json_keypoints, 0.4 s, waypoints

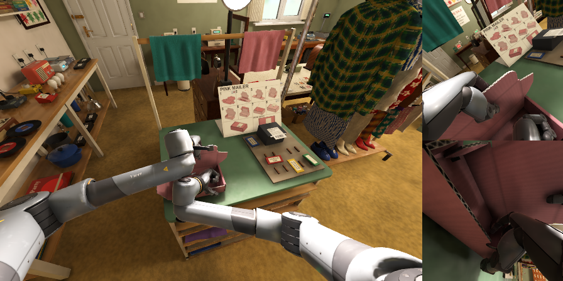R 506 -65 828, -3 -64 -77, 99 -10 5, 39, tips 16 8 123, 27 83 124, 6 44 74, -13 40 66. L 577 1 957, 5 -15 -99, -100 7 -6, 0, tips 18 -37 123, 24 -52 123, 6 -49 123, -12 -46 119. Base. Head -6 43. Camera 132 -7 1454, 73 -7 -68, -10 -100 0
{"right": {"points": [509.0, 11.4, 920.4, 476.4, -62.3, 826.7, 535.2, -68.1, 829.4], "thumb": [15.7, 7.8, 123.3], "index": [26.9, 83.3, 124.3], "middle": [5.6, 43.7, 74.2], "ring": [-13.1, 40.0, 66.4]}, "left": {"points": [571.8, 19.1, 1075.7, 567.5, 1.6, 956.7, 587.4, 0.1, 957.9], "thumb": [17.6, -36.9, 122.7], "index": [23.9, -51.7, 123.0], "middle": [5.6, -48.9, 123.0], "ring": [-12.5, -45.6, 119.2]}, "base": [0.0, 0.0, 0.000], "head": [-0.099, 0.750]}

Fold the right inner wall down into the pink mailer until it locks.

{"right": {"points": [513.5, -1.4, 914.5, 476.6, -75.3, 822.4, 537.0, -83.1, 824.6], "thumb": [16.4, 8.2, 123.5], "index": [26.8, 86.8, 125.3], "middle": [5.6, 43.8, 74.5], "ring": [-13.2, 39.9, 66.9]}, "left": {"points": [572.9, 21.4, 1072.9, 568.1, 5.2, 953.7, 588.0, 3.8, 954.8], "thumb": [20.3, -66.4, 108.4], "index": [22.8, -38.5, 116.8], "middle": [5.6, -40.5, 118.5], "ring": [-12.5, -42.3, 117.5]}, "head": [-0.097, 0.750]}
